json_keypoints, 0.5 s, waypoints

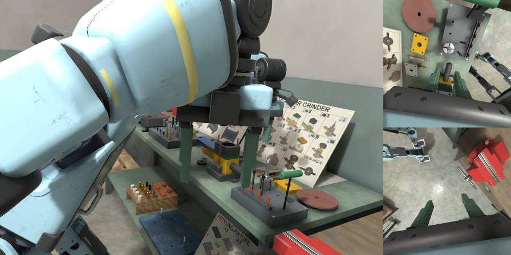R 344 -382 258, -1 -1 -100, 100 0 -1, 68. L 513 115 177, -1 0 -100, -86 -50 0, 33. Base. Camera 314 -738 407, -2 97 -24, 100 3 7
{"right": {"points": [344.7, -381.2, 378.1, 299.9, -382.0, 258.3, 388.2, -382.3, 257.8]}, "left": {"points": [513.6, 114.9, 296.6, 489.9, 102.0, 176.7, 535.6, 128.6, 176.5]}, "base": [0.0, 0.0, 0.000]}

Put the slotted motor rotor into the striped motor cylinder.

{"right": {"points": [344.6, -381.3, 378.2, 299.8, -382.0, 258.4, 388.1, -382.3, 257.9]}, "left": {"points": [539.4, 79.4, 281.1, 516.4, 66.1, 161.2, 562.2, 92.8, 161.1]}, "base": [0.2, 0.0, 0.000]}
